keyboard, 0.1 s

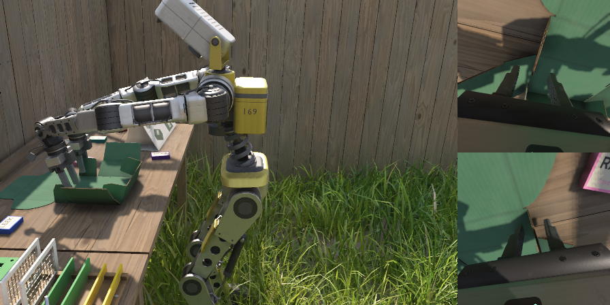R -562 666 1595, 12 99 0, 4 0 100, 37. L -523 627 1351, 30 96 -1, 4 0 100, 51. Base. Camera 1483, 1 35 94, 100 -2 0

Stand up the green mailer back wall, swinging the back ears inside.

R> r1 s2 x31 L> f1
